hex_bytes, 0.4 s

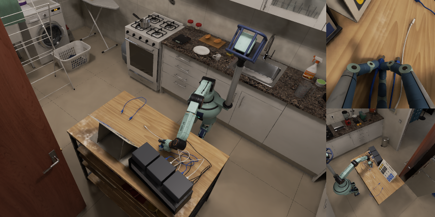R 85 1532 1051, -45 78 44, 66 -4 75, 6, tips 0 -13 146, 6 4 142, -7 10 143. Base. Camera 1574, 4 72 69, 100 -6 0

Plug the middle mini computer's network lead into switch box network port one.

8F27ED64D982735756FFF8008227E47D77E77E38337E17CF800800800
